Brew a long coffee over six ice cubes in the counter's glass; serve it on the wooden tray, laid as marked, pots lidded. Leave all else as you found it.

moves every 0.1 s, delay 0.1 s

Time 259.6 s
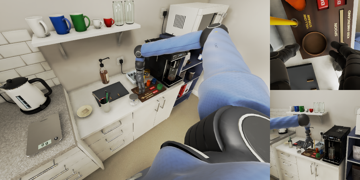C544 R507674433501600500531500405081t500447677i515551678m485550678e596547391 E466544

R459480491498498495500t500511500i500488500m500488500
R444484492497496493500t500511500i500488500m500488500
R438489495497496493500t500512500i500488500m500489500
R434491498498496494500t500506500i500495500m500495500e417495515
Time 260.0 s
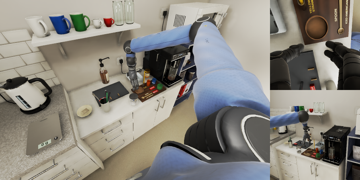C544 R488666430509600496535493406054t500460677i515537678m485536678e570542398 E466544

R435491500498496495500t500505500i500496500m500496500e420493509
R435492497498495496500t500502499i500499500m500499500
R436494491499494498500t500505499i500496500m500497500e431501501
R440498481500494501500t500502500i500499500m500499500e441487496
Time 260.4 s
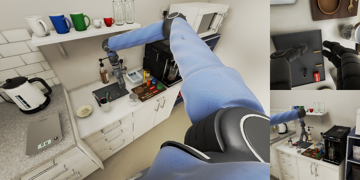C544 R460663429516598493540487409043t500466676i515532678m485532678e538539400 E466544

R443501471501494503500t500504499i500498499m500497499e448477492
R450503463502494505500t500501500i500499500m500499500e466489494
R454506457502494508500i500501500m500500501e481504498
R462512459502495509500t500499501m500501501e495515502
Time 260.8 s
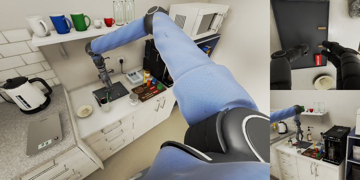C544 R436665416512599496549491413038t500469676i515529677m485530677e522533398 E466544

R471517464502495509500e502523504
R483520476502497507500
R492519488501498505500
R498511495
